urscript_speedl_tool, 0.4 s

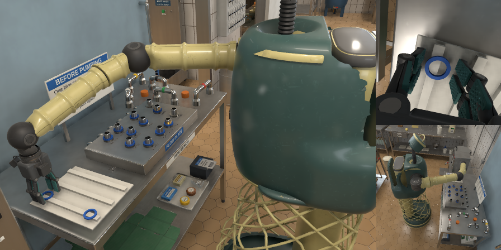R -531 723 807, 1 100 0, 46 0 89, 53. Base. Camera 750, -3 51 86, 100 6 0

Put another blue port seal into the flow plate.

speedl(in_tool([0.001, 0.001, 0.003, 0.00, 0.00, 0.00]), a=5)
rq_move(174)
set_base([0.000, 0.000, 0.000])
